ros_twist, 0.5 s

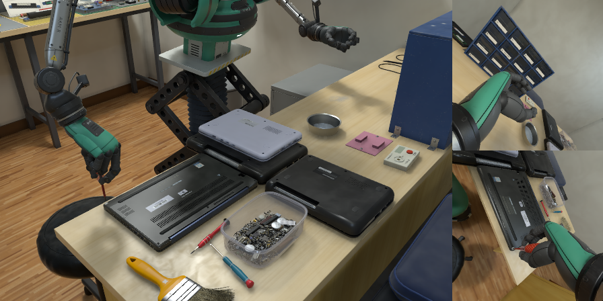R 136 -634 94, -15 -15 -98, 91 37 -19, 9, tips 19 33 124, 23 60 126, 6 55 125, -10 43 56, -22 42 51. L 363 211 207, 37 -93 -2, -93 -36 -3, 42, tips 15 -18 124, 23 -75 126, 6 -75 125, -10 -40 66, -21 -39 60. Base. Camera 765 -1092 584, -47 72 -51, 84 54 -2

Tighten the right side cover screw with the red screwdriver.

right_twist: {linear: {x: 0.000, y: 0.000, z: 0.004}, angular: {x: 0.00, y: 0.00, z: 0.00}}
right_gripper: {position: 0.001}
right_thumb: {thumb_x: -0.004, thumb_y: -0.003, thumb_z: 0.001}
right_index: {index_x: 0.000, index_y: 0.000, index_z: 0.000}
right_middle: {middle_x: 0.000, middle_y: 0.000, middle_z: 0.000}
right_ring: {ring_x: 0.000, ring_y: 0.000, ring_z: 0.000}
right_little: {little_x: 0.000, little_y: 0.000, little_z: 0.000}
left_twist: {linear: {x: 0.000, y: 0.000, z: 0.000}, angular: {x: 0.00, y: 0.00, z: 0.00}}
left_gripper: {position: 0.042}
left_thumb: {thumb_x: 0.000, thumb_y: 0.000, thumb_z: 0.000}
left_index: {index_x: 0.000, index_y: 0.000, index_z: 0.000}
left_middle: {middle_x: 0.000, middle_y: 0.000, middle_z: 0.000}
left_ring: {ring_x: 0.000, ring_y: 0.000, ring_z: 0.000}
left_little: {little_x: 0.000, little_y: 0.000, little_z: 0.000}
cmd_vel: {linear: {x: 0.000, y: 0.000}, angular: {z: 0.000}}
